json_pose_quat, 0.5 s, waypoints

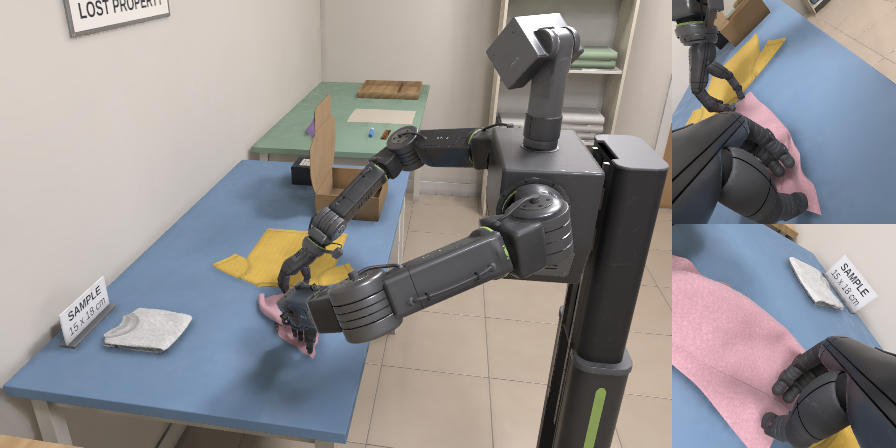R 580 -162 21, 2 1 -100, 86 50 2, 18, tips 13 25 104, 18 54 105, 3 56 105, -11 57 102, -24 59 92. L 496 48 21, 1 -3 -100, -16 99 -3, 24, tips 12 -21 105, 18 -58 105, 3 -58 106, -11 -59 102, -23 -60 92. Base. Camera 247 1091 821, 16 -89 -42, -98 -17 -1
{"right": {"position": [0.580, -0.162, 0.021], "rotation": [0.006, 0.498, 0.867, 0.009], "gripper": 0.018, "thumb": [0.013, 0.025, 0.104], "index": [0.018, 0.054, 0.105], "middle": [0.003, 0.056, 0.105], "ring": [-0.011, 0.057, 0.102], "little": [-0.024, 0.059, 0.092]}, "left": {"position": [0.496, 0.048, 0.021], "rotation": [0.001, -0.082, 0.997, -0.014], "gripper": 0.024, "thumb": [0.012, -0.021, 0.105], "index": [0.018, -0.058, 0.105], "middle": [0.003, -0.058, 0.106], "ring": [-0.011, -0.059, 0.102], "little": [-0.023, -0.060, 0.092]}, "base": [0.000, 0.000, 0.000]}

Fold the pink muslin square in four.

{"right": {"position": [0.574, -0.167, 0.023], "rotation": [0.006, 0.519, 0.855, 0.010], "gripper": 0.022, "thumb": [0.013, 0.022, 0.105], "index": [0.018, 0.056, 0.105], "middle": [0.003, 0.057, 0.105], "little": [-0.023, 0.059, 0.092]}, "left": {"position": [0.497, 0.051, 0.022], "gripper": 0.026, "thumb": [0.012, -0.020, 0.105], "index": [0.018, -0.059, 0.105], "middle": [0.003, -0.059, 0.106]}}
